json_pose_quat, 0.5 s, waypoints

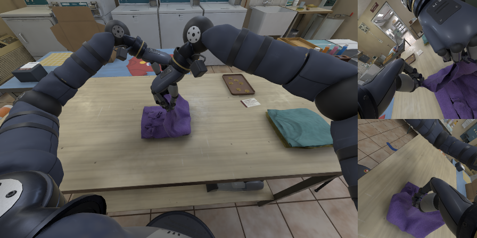R 428 160 1002, 5 -10 -99, -39 91 -11, 0, tips 15 37 125, 22 49 125, 8 48 126, -10 43 56, -22 42 51. L 561 211 1010, 9 -21 -97, -38 90 -23, 0, tips 14 -41 125, 26 -47 125, 5 -51 125, -10 -43 56, -22 -42 51. Base. Head 18 48. Camera 125 24 1306, 64 21 -74, 31 -95 0
{"right": {"position": [0.428, 0.160, 1.002], "rotation": [0.015, -0.199, 0.978, -0.054], "gripper": 0.000, "thumb": [0.015, 0.037, 0.125], "index": [0.022, 0.049, 0.125], "middle": [0.008, 0.048, 0.126], "ring": [-0.010, 0.043, 0.056], "little": [-0.022, 0.042, 0.051]}, "left": {"position": [0.561, 0.211, 1.010], "rotation": [0.024, -0.199, 0.973, -0.113], "gripper": 0.000, "thumb": [0.014, -0.041, 0.125], "index": [0.026, -0.047, 0.125], "middle": [0.005, -0.051, 0.125], "ring": [-0.010, -0.043, 0.056], "little": [-0.022, -0.042, 0.051]}, "base": [0.000, 0.000, 0.000], "head": [0.316, 0.837]}

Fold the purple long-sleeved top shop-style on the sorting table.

{"right": {"position": [0.429, 0.154, 1.006], "rotation": [0.010, -0.200, 0.978, -0.049], "thumb": [0.017, 0.063, 0.115], "index": [0.020, 0.037, 0.120], "middle": [0.004, 0.036, 0.119]}, "left": {"position": [0.561, 0.210, 1.011], "rotation": [0.023, -0.199, 0.974, -0.104], "thumb": [0.018, -0.065, 0.114], "index": [0.020, -0.037, 0.120], "middle": [0.005, -0.041, 0.120], "little": [-0.021, -0.041, 0.051]}, "head": [0.314, 0.837]}
